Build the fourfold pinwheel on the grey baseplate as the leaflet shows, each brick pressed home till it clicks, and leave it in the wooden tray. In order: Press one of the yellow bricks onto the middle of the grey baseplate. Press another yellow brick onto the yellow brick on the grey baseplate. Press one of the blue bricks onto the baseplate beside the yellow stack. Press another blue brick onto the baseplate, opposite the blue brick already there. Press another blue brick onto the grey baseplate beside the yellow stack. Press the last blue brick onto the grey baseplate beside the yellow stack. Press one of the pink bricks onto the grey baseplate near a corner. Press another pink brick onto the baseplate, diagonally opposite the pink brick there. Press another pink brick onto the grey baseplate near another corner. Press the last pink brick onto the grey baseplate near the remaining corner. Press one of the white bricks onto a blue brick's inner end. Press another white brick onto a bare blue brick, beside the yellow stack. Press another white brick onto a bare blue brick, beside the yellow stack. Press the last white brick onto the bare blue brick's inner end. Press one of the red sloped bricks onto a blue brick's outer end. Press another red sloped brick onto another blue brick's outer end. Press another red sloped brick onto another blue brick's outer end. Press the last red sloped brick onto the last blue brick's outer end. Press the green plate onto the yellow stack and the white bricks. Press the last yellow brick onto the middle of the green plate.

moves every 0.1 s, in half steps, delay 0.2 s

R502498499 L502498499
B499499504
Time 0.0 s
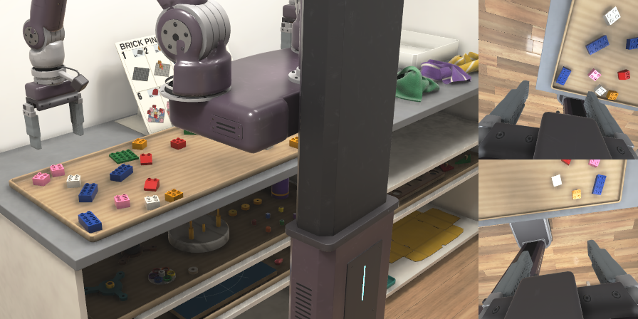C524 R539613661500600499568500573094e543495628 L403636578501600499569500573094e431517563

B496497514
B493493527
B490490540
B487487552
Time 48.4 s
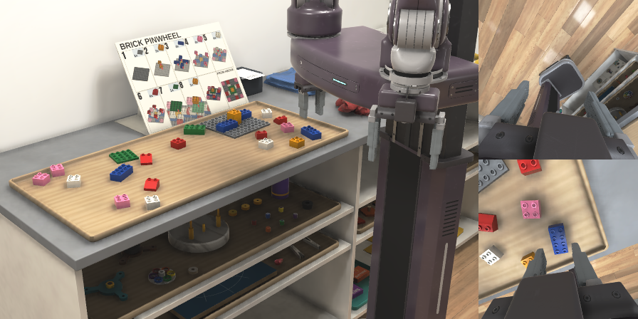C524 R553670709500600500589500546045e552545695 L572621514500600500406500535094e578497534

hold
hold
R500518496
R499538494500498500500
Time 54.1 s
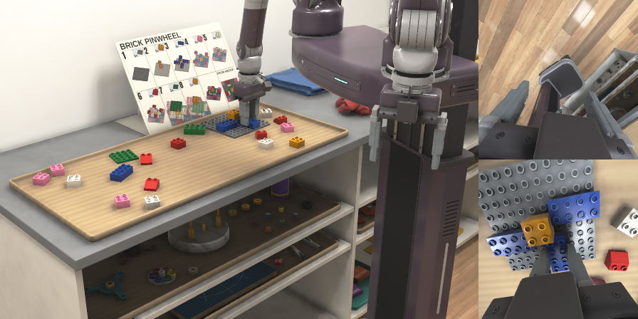C524 R508683727500600501570500572031e520562703 L572622514500600500406500535094e578498535

R501502497
R501500497
hold
hold
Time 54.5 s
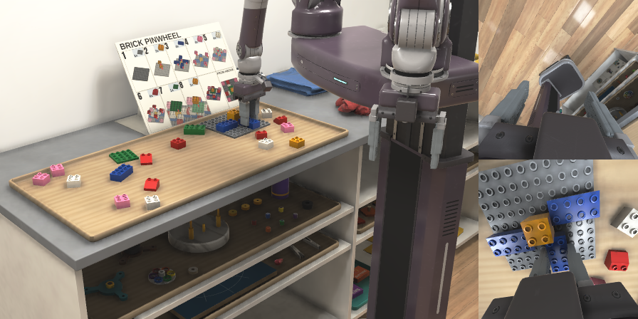C524 R508683727500600501570500572031e520562702 L572621514500600500406500535094e578498535

R501500497498500501514
hold
R501500497499500498500
R500498500
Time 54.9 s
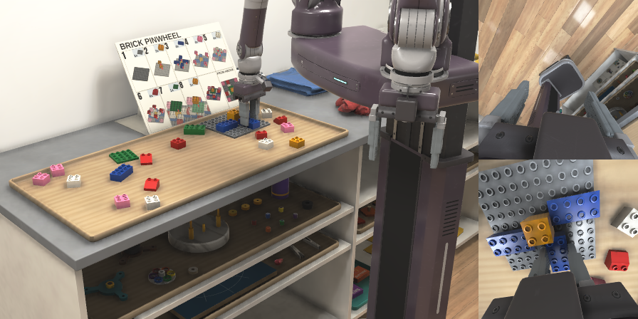C524 R508683727499600500570500571044e520561703 L572621514500600500406500535094e578498535

R500494500500500500500
R500472500
R494452494
R467458465500502500500
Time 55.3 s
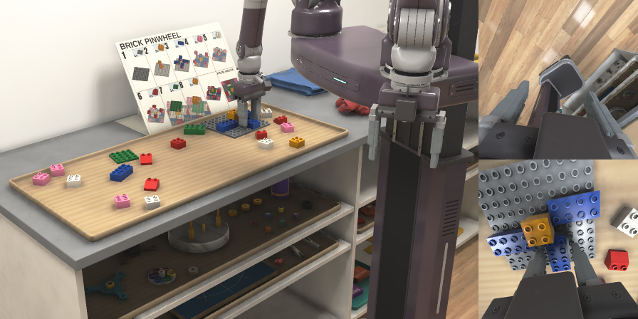C524 R508682727500600500570500571045e520561703 L572621514500600500406500535094e578498535

R437474434500508500500
R420488416500516500500
R412496411498526501500
R411500409498534501500
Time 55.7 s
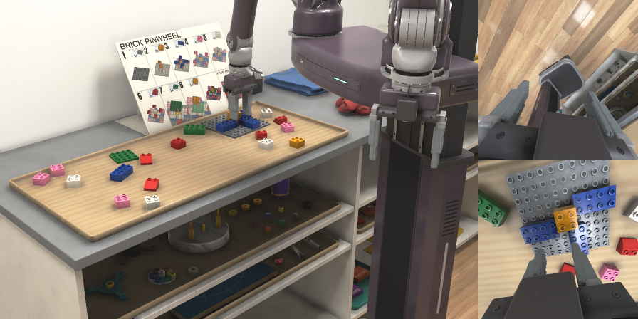C524 R499674718500600501573499568045e515553697 L572621514500600500406500535094e578498535

R411498409498540501500
R411498409496542502500e446504436
R410498408497544504500e452508433 Le501500497
R410500408499544503500e453510435
